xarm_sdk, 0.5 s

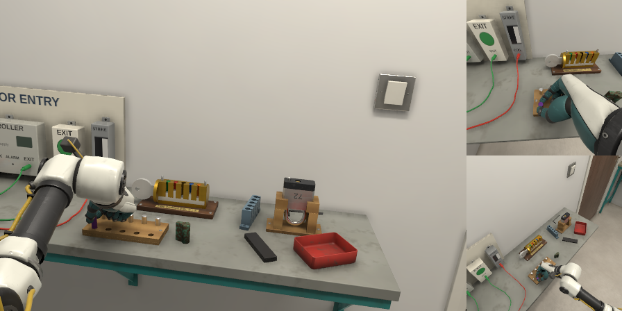R 456 -201 45, 28 53 -80, 88 -47 0, 2, tips 15 34 124, 16 57 126, 6 44 72, -10 40 64, -22 39 58. Base. Camera -321 -466 441, 96 -3 -29, -1 -100 7
arm.set_servo_cartesian([455.6, -200.7, 44.7, 180.0, -37.0, 62.1])
arm.set_gripper_position(15)
arm.move_thumb(15.0, 33.7, 124.5)
arm.move_index(16.4, 56.8, 125.9)
arm.move_middle(6.1, 43.9, 72.0)
arm.move_ring(-9.6, 39.9, 64.5)
arm.move_little(-21.5, 39.0, 58.3)
base.move(0.0, 0.0, 0.0)

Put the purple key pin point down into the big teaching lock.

arm.set_servo_cartesian([474.9, -222.8, 108.8, 179.8, -37.0, 62.9])
arm.set_gripper_position(0)
arm.move_thumb(16.1, 40.9, 122.8)
arm.move_index(17.3, 49.8, 124.5)
arm.move_middle(6.1, 43.9, 69.2)
arm.move_ring(-9.5, 40.8, 61.3)
arm.move_little(-20.9, 39.5, 56.1)
